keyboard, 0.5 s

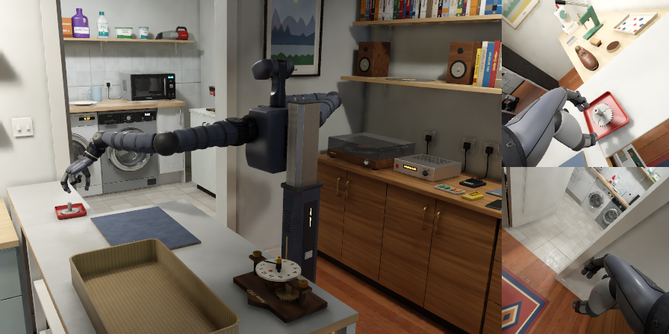R 57 474 2478, 0 100 0, -64 0 77, 52, tips 15 13 125, 24 80 125, 6 80 126, -10 40 66, -22 39 60. L -689 560 1775, -1 100 0, 88 1 48, 52, tips 15 -13 124, 23 -80 125, 7 -80 125, -10 -40 63, -21 -40 58. Base. Camera 666, 0 25 97, 100 -1 0

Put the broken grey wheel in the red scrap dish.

L> d56 r37 w11 ring 0 0 2
